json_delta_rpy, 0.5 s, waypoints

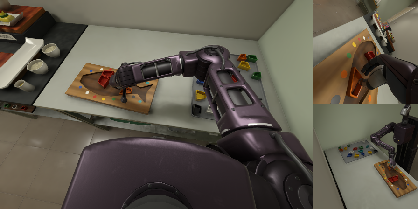R 387 214 54, 29 -5 -96, 21 98 2, 15, tips 12 25 105, 20 53 105, 6 53 106, -8 34 53, -18 33 47. Base. Camera 111 6 504, 41 4 -91, 11 -99 0

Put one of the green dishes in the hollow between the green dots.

{"arm": {"position": {"x": 26.0, "y": -181.2, "z": 24.4}, "rotation": {"roll": 1.7, "pitch": 5.1, "yaw": -22.8}, "thumb": {"thumb_x": 0.1, "thumb_y": -0.2, "thumb_z": -0.7}, "index": {"index_x": 0.0, "index_y": -0.1, "index_z": 0.0}, "middle": {"middle_x": 0.0, "middle_y": -0.1, "middle_z": 0.0}, "ring": {"ring_x": 0.0, "ring_y": 0.0, "ring_z": 2.0}, "little": {"little_x": 1.0, "little_y": 0.0, "little_z": 2.8}}, "base": {"forward": 0.1, "left": 0.0, "turn_left": 0.0}}
